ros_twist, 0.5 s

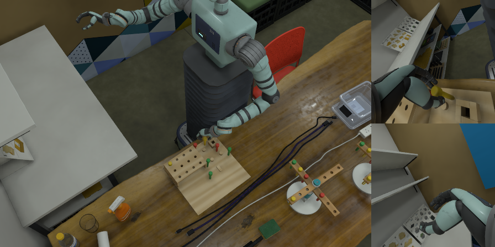R 525 -428 579, 97 -4 -23, -1 -99 15, 42, tips 13 12 104, 18 67 105, 3 67 105. L 267 249 92, 0 0 -100, -69 72 0, 30, tips 12 -18 104, 18 -61 105, 4 -61 106. Base. Camera 849 931 1809, -28 -41 -87, -80 60 -3

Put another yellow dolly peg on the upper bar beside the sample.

right_twist: {linear: {x: 0.000, y: 0.000, z: 0.000}, angular: {x: 0.00, y: 0.00, z: 0.00}}
right_gripper: {position: 0.042}
right_thumb: {thumb_x: 0.000, thumb_y: 0.000, thumb_z: 0.000}
right_index: {index_x: 0.000, index_y: 0.000, index_z: 0.000}
right_middle: {middle_x: 0.000, middle_y: 0.000, middle_z: 0.000}
left_twist: {linear: {x: 0.000, y: 0.000, z: 0.000}, angular: {x: 0.00, y: 0.00, z: 0.00}}
left_gripper: {position: 0.016}
left_thumb: {thumb_x: 0.000, thumb_y: -0.008, thumb_z: 0.000}
left_index: {index_x: 0.000, index_y: 0.013, index_z: 0.000}
left_middle: {middle_x: 0.000, middle_y: 0.013, middle_z: 0.000}
cmd_vel: {linear: {x: 0.000, y: 0.000}, angular: {z: 0.000}}
